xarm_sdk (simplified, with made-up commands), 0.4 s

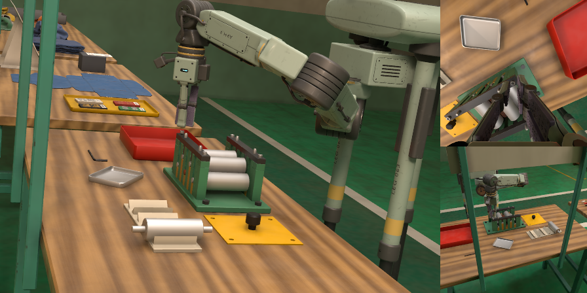R 625 -44 149, -1 0 -100, -58 -82 0, 14. Base. Camera 1220 1562 474, -39 -90 -22, -92 37 13
arm.set_servo_cartesian([624.7, -44.2, 148.7, 179.8, 0.3, -35.2])
arm.set_gripper_position(99)
base.move(0.0, 0.0, 0.0)

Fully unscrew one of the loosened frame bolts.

arm.set_servo_cartesian([626.3, -42.1, 146.4, 180.2, 0.1, -89.5])
base.move(0.0, -0.1, 0.0)
